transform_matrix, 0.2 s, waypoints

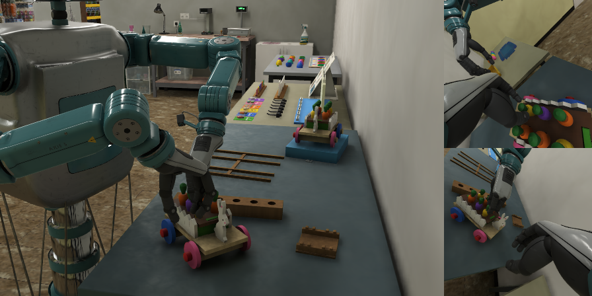R 540 -211 1042, 0 1 -100, 45 90 1, 30, tips 15 25 124, 24 69 125, 6 69 125. L 465 -44 988, 1 2 -100, -26 97 1, 14, tips 15 -26 124, 15 -68 125, 7 -43 71. Base. Camera 930 -806 1403, -45 84 -32, 88 47 0
right matrix: -0.895 0.445 -0.001 0.540 0.445 0.895 0.006 -0.211 0.004 0.005 -1.000 1.042; gripper: 0.030; thumb: 0.015 0.025 0.124; index: 0.024 0.069 0.125; middle: 0.006 0.069 0.125
left matrix: -0.966 -0.257 0.006 0.465 -0.257 0.966 0.016 -0.044 -0.010 0.014 -1.000 0.988; gripper: 0.014; thumb: 0.015 -0.026 0.124; index: 0.015 -0.068 0.125; middle: 0.007 -0.043 0.071
base: 0.000 0.000 0.000

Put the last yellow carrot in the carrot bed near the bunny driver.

right matrix: -0.896 0.445 -0.002 0.540 0.445 0.896 0.003 -0.210 0.003 0.002 -1.000 1.043; thumb: 0.016 0.024 0.125
left matrix: -0.966 -0.257 0.006 0.463 -0.257 0.966 0.016 -0.044 -0.010 0.014 -1.000 1.024; gripper: 0.016; thumb: 0.015 -0.023 0.124; index: 0.015 -0.070 0.125; middle: 0.006 -0.043 0.074
base: 0.000 0.001 0.000
